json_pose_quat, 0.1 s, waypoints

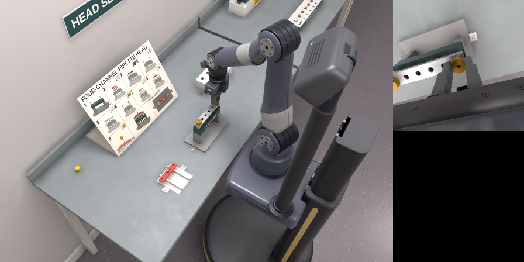R 374 -104 152, 0 0 -100, -2 -100 0, 23. Base. Camera -111 793 1262, 33 -51 -79, -84 -55 1
{"arm": {"position": [0.374, -0.104, 0.152], "rotation": [0.002, 1.000, -0.012, -0.001], "gripper": 0.023}, "base": [0.000, 0.000, 0.000]}

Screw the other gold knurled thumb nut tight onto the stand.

{"arm": {"position": [0.374, -0.103, 0.151], "rotation": [0.005, 1.000, -0.006, 0.000], "gripper": 0.034}, "base": [0.000, 0.001, 0.001]}
